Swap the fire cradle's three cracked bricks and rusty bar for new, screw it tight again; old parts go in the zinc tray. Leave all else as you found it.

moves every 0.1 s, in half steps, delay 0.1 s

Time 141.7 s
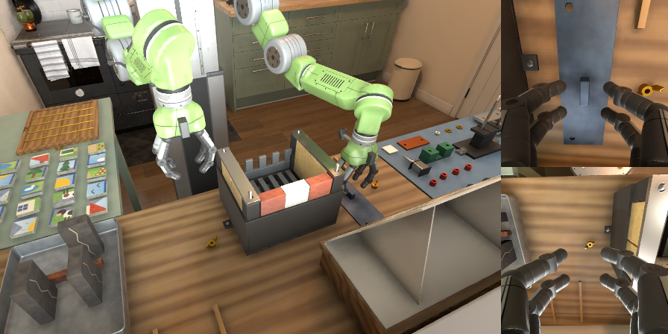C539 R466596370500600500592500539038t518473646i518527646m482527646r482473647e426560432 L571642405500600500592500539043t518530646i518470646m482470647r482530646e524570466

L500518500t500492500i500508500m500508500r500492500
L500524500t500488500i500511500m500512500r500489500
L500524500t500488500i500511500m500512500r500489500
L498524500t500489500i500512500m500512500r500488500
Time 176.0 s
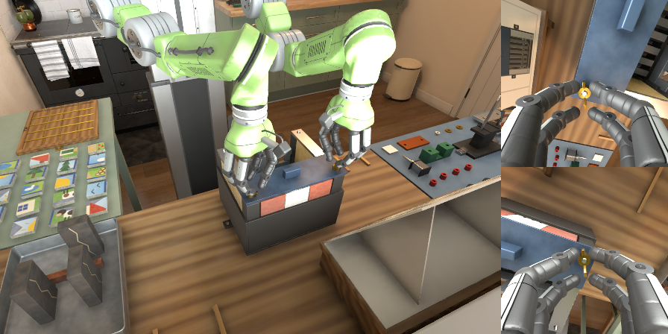C539 R499599361500600499430499429010t518487647i518513647m482513647r482487647e447545418 L550599382499600500436499577010t518513647i518487647m482487647r482513646e521562449

R498498500500500498500
hold
hold
R496512503500534500500 L496510503500532500500
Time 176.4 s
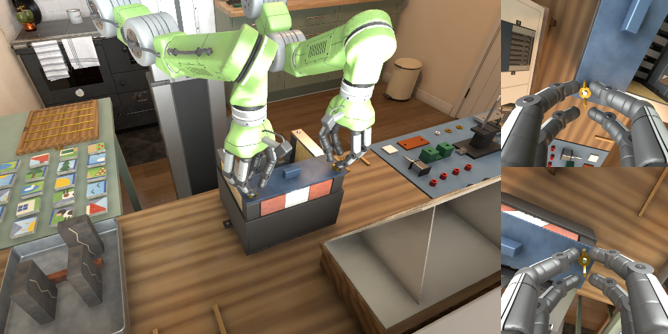C539 R499599360500600499432500427010t518487647i518513647m482513647r482487647e446545418 L550599382499600500435499576010t518513647i518487647m482487647r482513646e521562449

R497524505500568500500 L496522503500568500500
R496520503500598500500 L496520503500598500500
R498506502500616500500 L498508502498616500500
R498500502500626500500 L498500502498624500500
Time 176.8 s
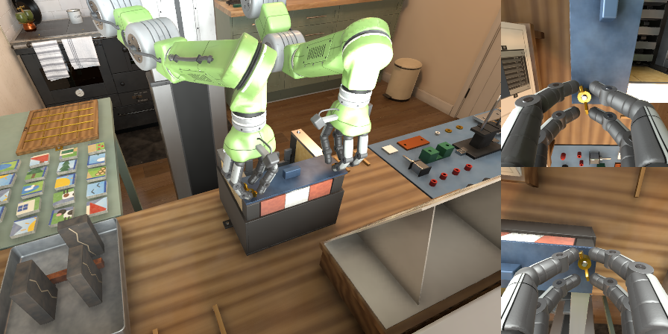C539 R499603361500600499408500460011t518486647i518513647m482514647r482487647e446548418 L550603382500600501471499596011t518513647i518486647m482487647r482513646e521563449

R498500502500626500500m500499499 L498498502500626500500r500499500
R498500502500626500500 L498498502500626500500i500502499
R498498500500626500500t500501499 L498498502500626500500
R498498500500628500500 L496498503500628500500r500498500
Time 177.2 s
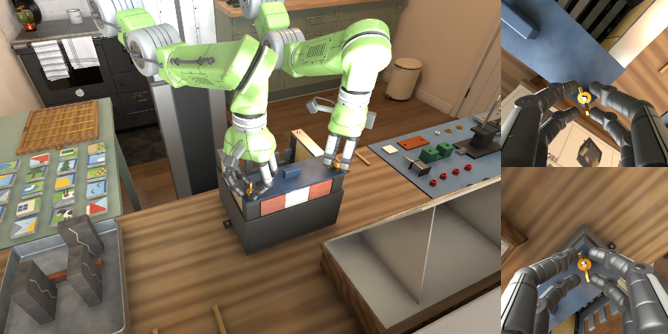C539 R499603361500600500411500546011t518486647i518513647m482514647r482487647e447551417 L550603382500600500556500583011t518513647i518486647m482487647r482514647e520561450

R498498502500626500500t500502499 L498498502500628498500i500503499
R498498502500626500500m500498499 L498498502500626500500
R498498502500626500500m500497499 L498498502500626500500r500497499e498480502
R498498502500628500500 L498500502500626500500i500503499
